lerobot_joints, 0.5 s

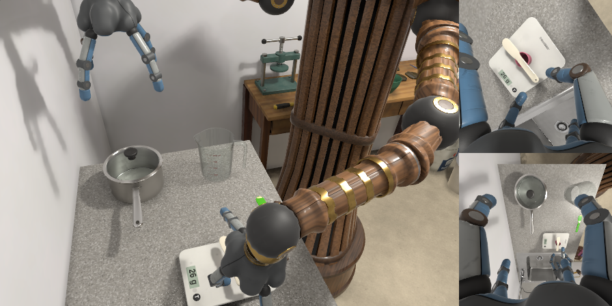R joints 57 108 -80 91 -72 99 127, 701 -364 426, 0 0 -100, 0 100 0, 195, tips 0 -110 179, 109 0 179, 0 109 179, -109 0 179. L joints 13 79 -84 44 98 -90 -10, 836 48 104, -23 -26 -94, -77 64 1, 65, tips 0 43 179, 145 0 158, 0 -42 179, -145 0 158. Torso joints 420. Camera 1223 228 783, -68 -39 -62, -50 87 0
{"right_j1.pos": 57.0, "right_j2.pos": 108.1, "right_j3.pos": -79.9, "right_j4.pos": 90.8, "right_j5.pos": -71.7, "right_j6.pos": 99.2, "right_j7.pos": 126.9, "right_grip.pos": 100, "right_thumb_x.pos": 0.0, "right_thumb_y.pos": -109.6, "right_thumb_z.pos": 178.9, "right_index_x.pos": 109.4, "right_index_y.pos": 0.0, "right_index_z.pos": 179.0, "right_middle_x.pos": 0.0, "right_middle_y.pos": 109.4, "right_middle_z.pos": 179.0, "right_ring_x.pos": -109.4, "right_ring_y.pos": 0.0, "right_ring_z.pos": 179.0, "left_j1.pos": 12.6, "left_j2.pos": 79.2, "left_j3.pos": -83.7, "left_j4.pos": 43.5, "left_j5.pos": 97.6, "left_j6.pos": -90.2, "left_j7.pos": -9.7, "left_grip.pos": 33, "left_thumb_x.pos": 0.0, "left_thumb_y.pos": 42.5, "left_thumb_z.pos": 178.8, "left_index_x.pos": 145.1, "left_index_y.pos": 0.0, "left_index_z.pos": 158.4, "left_middle_x.pos": 0.0, "left_middle_y.pos": -42.2, "left_middle_z.pos": 178.8, "left_ring_x.pos": -145.2, "left_ring_y.pos": 0.0, "left_ring_z.pos": 158.4, "t1.pos": 419.5}

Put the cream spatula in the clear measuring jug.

{"right_j1.pos": 57.0, "right_j2.pos": 108.1, "right_j3.pos": -79.9, "right_j4.pos": 90.8, "right_j5.pos": -71.7, "right_j6.pos": 99.2, "right_j7.pos": 126.9, "right_grip.pos": 100, "right_thumb_x.pos": 0.0, "right_thumb_y.pos": -109.6, "right_thumb_z.pos": 178.9, "right_index_x.pos": 109.4, "right_index_y.pos": 0.0, "right_index_z.pos": 179.0, "right_middle_x.pos": 0.0, "right_middle_y.pos": 109.4, "right_middle_z.pos": 179.0, "right_ring_x.pos": -109.4, "right_ring_y.pos": 0.0, "right_ring_z.pos": 179.0, "left_j1.pos": 10.5, "left_j2.pos": 78.9, "left_j3.pos": -83.6, "left_j4.pos": 40.1, "left_j5.pos": 97.1, "left_j6.pos": -90.0, "left_j7.pos": -14.3, "left_grip.pos": 33, "left_thumb_x.pos": 0.0, "left_thumb_y.pos": 42.9, "left_thumb_z.pos": 178.5, "left_index_x.pos": 146.2, "left_index_y.pos": 0.0, "left_index_z.pos": 157.7, "left_middle_x.pos": 0.0, "left_middle_y.pos": -41.7, "left_middle_z.pos": 178.4, "left_ring_x.pos": -146.2, "left_ring_y.pos": 0.0, "left_ring_z.pos": 157.7, "t1.pos": 419.5}
